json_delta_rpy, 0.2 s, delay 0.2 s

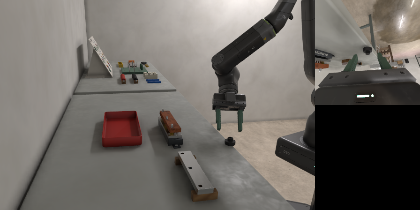R 455 -113 48, 41 58 -70, -82 57 0, 60. Base. Camera 1056 480 391, -45 -84 -31, -88 47 2

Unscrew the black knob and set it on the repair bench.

{"arm": {"position": {"x": 6.0, "y": 9.8, "z": -11.3}}}
